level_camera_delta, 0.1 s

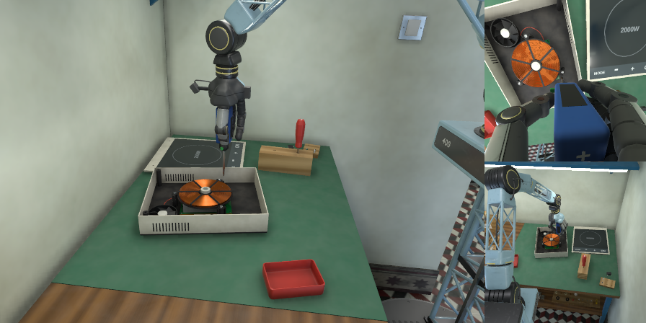R -30 355 918, 2 100 9, 21 -9 97, 36, tips 0 -28 175, 30 30 178, 0 31 178, -30 16 174. Base. Camera 557, 2 43 90, 100 -4 0

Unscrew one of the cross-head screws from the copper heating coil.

R488503504503499500485t500522491i500485496m500481494r500500500
